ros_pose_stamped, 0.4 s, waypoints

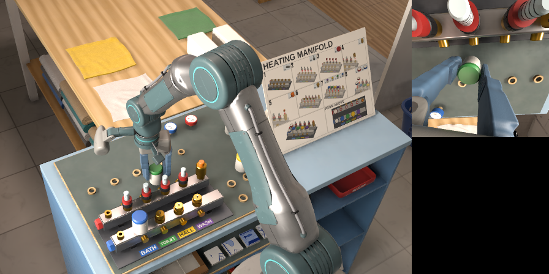R 551 85 55, 0 0 -100, 36 93 0, 38. Base. Camera -330 502 1172, 59 -40 -70, -52 -85 5
pose: {position: {x: 0.5511, y: 0.0850, z: 0.0554}, orientation: {x: -0.181, y: -0.984, z: 0.002, w: 0.000}}
gripper: {position: 0.0385}
base: {forward: 0.0000, left: 0.0000, turn_left: 0.000}

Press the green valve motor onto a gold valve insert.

pose: {position: {x: 0.5378, y: 0.0909, z: 0.1393}, orientation: {x: -0.210, y: -0.978, z: 0.001, w: 0.002}}
gripper: {position: 0.0346}
base: {forward: 0.0002, left: 0.0002, turn_left: 0.000}
